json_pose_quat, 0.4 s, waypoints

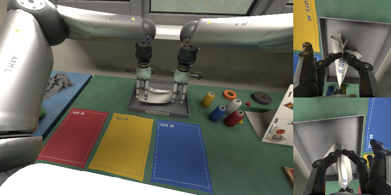R 586 -87 940, 0 -1 -100, -100 1 0, 0, tips 0 -11 145, 23 77 145, 0 6 147, -23 77 145. L 587 102 938, -1 0 -100, 100 1 -1, 0, tips 0 12 144, 23 -85 143, 0 -6 144, -23 -78 145. Base. Camera 134 13 1372, 65 11 -75, 16 -99 0
{"right": {"position": [0.586, -0.087, 0.940], "rotation": [0.003, 0.704, -0.710, 0.002], "gripper": 0.000, "thumb": [0.000, -0.011, 0.145], "index": [0.023, 0.077, 0.145], "middle": [0.000, 0.006, 0.147], "ring": [-0.023, 0.077, 0.145]}, "left": {"position": [0.587, 0.102, 0.938], "rotation": [0.005, -0.704, -0.710, 0.003], "gripper": 0.000, "thumb": [0.000, 0.012, 0.144], "index": [0.023, -0.085, 0.143], "middle": [0.000, -0.006, 0.144], "ring": [-0.023, -0.078, 0.145]}, "base": [0.000, 0.000, 0.000]}

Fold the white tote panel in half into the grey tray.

{"right": {"position": [0.591, -0.083, 0.936], "rotation": [0.003, 0.722, -0.692, 0.002], "thumb": [0.000, 0.013, 0.132], "index": [0.023, 0.078, 0.145], "middle": [0.000, -0.030, 0.123]}, "left": {"position": [0.583, 0.103, 0.935], "rotation": [0.006, -0.688, -0.726, 0.003], "thumb": [0.000, -0.008, 0.134], "index": [0.023, -0.089, 0.139], "middle": [0.000, 0.022, 0.126], "ring": [-0.023, -0.078, 0.146]}}
